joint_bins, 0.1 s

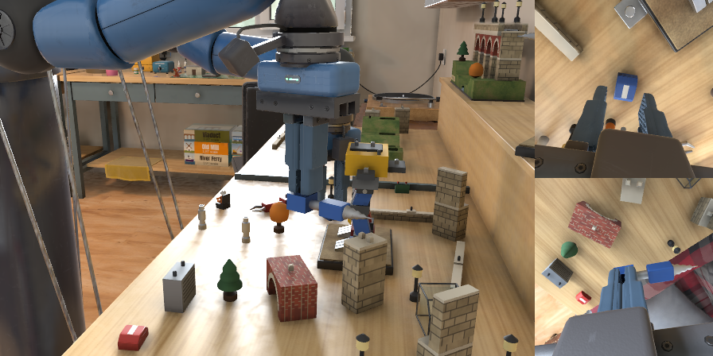R joints 1 -6 115 0 -109 -64, 394 -220 978, 1 -1 -100, 89 -46 1, 5. L joints -13 -5 89 0 -84 -37, 391 144 838, 0 0 -100, -77 -64 0, 37. Torso joints 832. Base. Camera 461 -747 1138, -19 94 -29, 98 20 0

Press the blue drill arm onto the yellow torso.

121 132 129 127 123 171 0 128 128 128 128 128 128 100 128 128 128 128
